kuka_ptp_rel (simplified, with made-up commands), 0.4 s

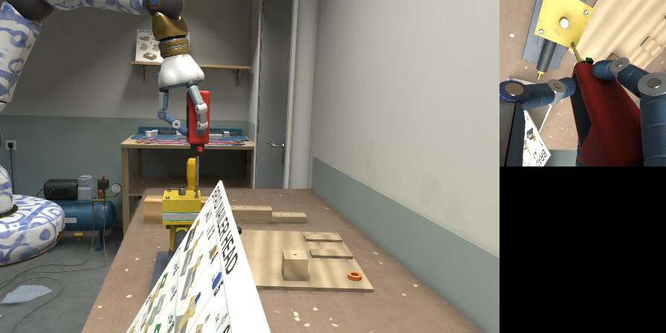R joints -13 18 -41 85 19 70 -26, 562 -135 319, 22 2 -98, 97 -7 22, 31, tips 0 -15 141, 29 3 145, -20 17 144. Torso joints 573. Base. Camera 559 -982 400, 14 97 -18, 99 -14 3

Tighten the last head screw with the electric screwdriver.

PTP_REL {A1 0.21, A2 0.41, A3 0.28, A4 1.24, A5 0.35, A6 -1.45, A7 -0.45}
GRIP(16.0)
SET_thumb({thumb_x -1.0, thumb_y -1.0, thumb_z 0.1})
SET_index({index_x 0.2, index_y 1.6, index_z 0.5})
SET_middle({middle_x -0.2, middle_y -0.4, middle_z -1.1})
